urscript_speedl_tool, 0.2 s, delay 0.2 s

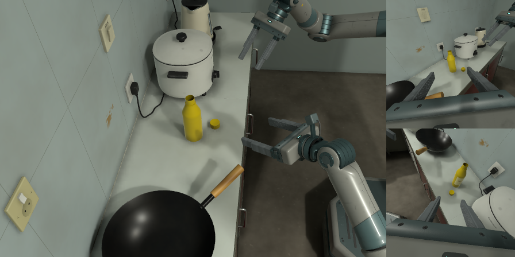R 136 909 1164, -52 75 -41, -71 -12 69, 64. L 128 886 800, -62 37 69, 75 3 66, 104. Camera 1150, -6 73 68, 100 8 0

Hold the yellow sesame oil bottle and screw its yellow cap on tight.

speedl(in_tool([0.078, 0.043, 0.240, 0.17, -0.75, -0.12]), a=5) # right
rq_move(127) # right
speedl(in_tool([-0.007, 0.000, 0.223, 0.01, -0.13, -0.01]), a=5) # left
rq_move(48) # left
